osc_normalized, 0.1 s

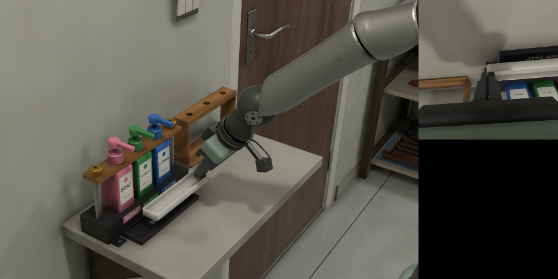R 556 57 55, 55 -1 -84, 1 100 0, 2. Camera -46 937 742, 48 -72 -50, -83 -56 2

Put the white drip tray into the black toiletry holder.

[0.025, 0.065, -0.019, 0.000, 0.000, 0.000, 1.00]
